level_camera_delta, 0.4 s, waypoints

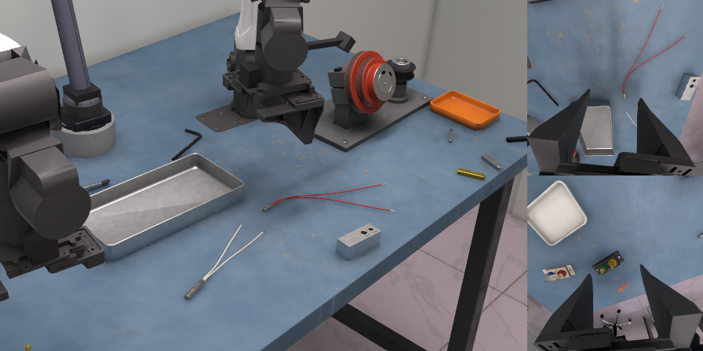R -237 630 764, 1 100 3, 82 -3 57, 75. L 81 639 1150, -1 100 0, 48 1 -88, 75. Camera 751, 3 54 84, 100 -5 0

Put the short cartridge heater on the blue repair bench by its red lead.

done
